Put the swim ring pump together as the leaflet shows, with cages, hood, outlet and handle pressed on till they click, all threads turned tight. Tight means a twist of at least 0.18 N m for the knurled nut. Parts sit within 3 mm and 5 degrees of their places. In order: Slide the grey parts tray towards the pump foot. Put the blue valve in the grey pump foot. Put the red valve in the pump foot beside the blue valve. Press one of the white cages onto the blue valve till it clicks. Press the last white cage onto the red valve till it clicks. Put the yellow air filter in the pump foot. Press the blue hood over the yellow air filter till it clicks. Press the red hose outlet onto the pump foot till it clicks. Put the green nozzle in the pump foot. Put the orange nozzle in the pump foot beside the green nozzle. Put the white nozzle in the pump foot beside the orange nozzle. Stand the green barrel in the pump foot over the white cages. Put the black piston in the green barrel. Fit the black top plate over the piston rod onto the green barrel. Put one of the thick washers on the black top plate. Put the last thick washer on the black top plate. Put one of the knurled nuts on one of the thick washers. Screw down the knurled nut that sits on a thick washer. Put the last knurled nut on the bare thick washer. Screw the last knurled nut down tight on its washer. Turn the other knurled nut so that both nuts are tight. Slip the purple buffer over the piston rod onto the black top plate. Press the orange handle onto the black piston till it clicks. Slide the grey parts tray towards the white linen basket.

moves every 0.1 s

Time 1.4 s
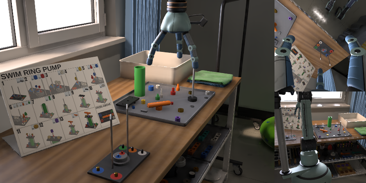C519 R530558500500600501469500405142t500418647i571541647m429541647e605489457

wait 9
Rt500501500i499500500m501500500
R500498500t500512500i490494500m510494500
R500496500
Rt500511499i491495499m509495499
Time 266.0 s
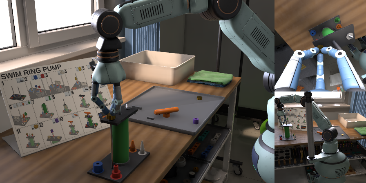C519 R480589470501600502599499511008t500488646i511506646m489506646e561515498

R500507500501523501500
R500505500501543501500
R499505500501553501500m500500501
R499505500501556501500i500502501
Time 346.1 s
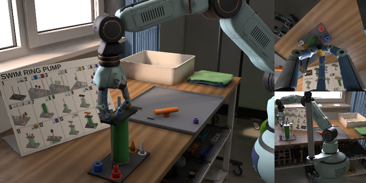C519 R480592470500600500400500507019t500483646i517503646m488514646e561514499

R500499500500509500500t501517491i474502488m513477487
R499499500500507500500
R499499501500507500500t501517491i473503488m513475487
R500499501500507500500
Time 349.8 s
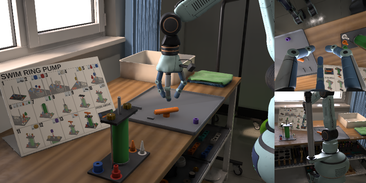C519 R531597523502600497404501471033t500475647i521512646m479513646e603488519

R534519537501496500500
R534520537501497500500
R533521536500496499500
R532522536500496499500
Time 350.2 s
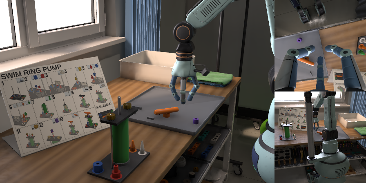C519 R545606539502600497406501466033t500475647i521512646m479513646e607487519

R531523536501496499500
R529525534501496499500
R525528530501496499500
R519530524501497499500
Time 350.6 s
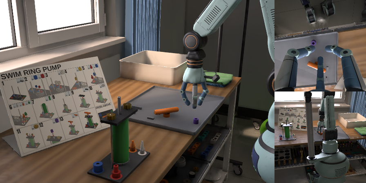C519 R558617554503600497408501460033t500475647i521512646m479513646e603489523

R512530515501498500500
R507526508500498500500
R502519503
R500513501
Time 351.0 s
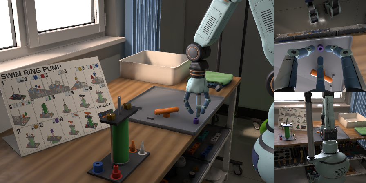C519 R562628559503600497409501458033t500475647i521512646m479513646e596492529

R500507500
hold
hold
hold
hold
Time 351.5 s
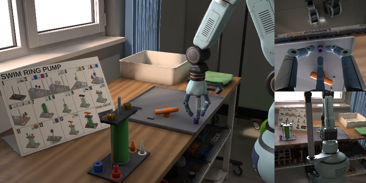C519 R562630559503600497409502458033t500475647i521512646m479513646e594493530

R498506500t500502500i499499500m501499500
R497512500t500506498i493496498m506496498
R498513500t500503499i497498499m503498499
R500511500t500500501i500501500m500500501
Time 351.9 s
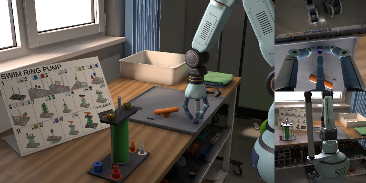C519 R561634559503600497409502458025t500479646i517510645m483510645e591495532

R500506500t500498501i503502501
Rm498501501
hold
hold
Rt500505500i496498500m505497500
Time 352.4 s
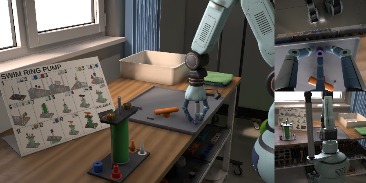C519 R561635558503600497409502458030t500477647i520511646m481511647e590496533

Rm504497500
Rt500505500m504497500
Rt500505500i496498500m505497500
Rt500505500i496498500
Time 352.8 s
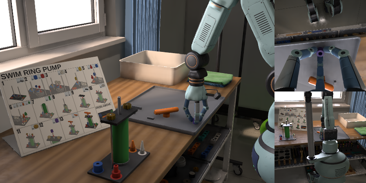C519 R561635559503600497409502458020t500483647i516509646m485509647e590496533

Rt500500499i496498500m501500500
Rt500503498i497498498m505497497
Rt500507496i492495495m510494494
Rt500509497i491495495m511493494
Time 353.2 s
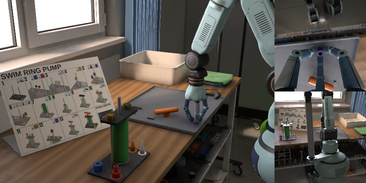C519 R561635559503600497409502458018t500483646i515509647m485508647e590496533

Rt500508497
hold
hold
R499491501
